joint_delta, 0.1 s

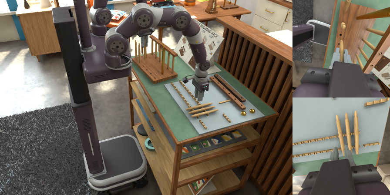R joints 13 48 36 72 1 22 -14, 481 -283 93, 4 0 -100, 0 -100 0, 22. L joints 10 12 41 112 1 15 86, 344 240 206, 0 0 -100, 99 12 0, 14. Torso joints 847. Base. Camera -145 -1156 908, 26 74 -62, 94 -34 -1

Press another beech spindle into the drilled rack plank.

R502554485459491527509500 L500500500500500500500486 B500500500
